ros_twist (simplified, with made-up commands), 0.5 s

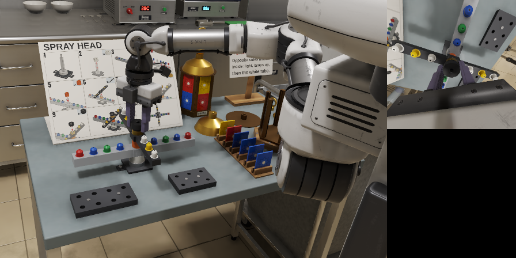R 744 -89 129, 0 1 -100, -99 -17 0, 37. Base. Camera 76 507 590, 56 -69 -46, -75 -66 9

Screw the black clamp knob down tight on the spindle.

twist: {linear: {x: 0.001, y: 0.000, z: 0.000}, angular: {x: -0.01, y: 0.00, z: -0.21}}
gripper: {position: 0.050}
cmd_vel: {linear: {x: 0.000, y: 0.000}, angular: {z: 0.000}}
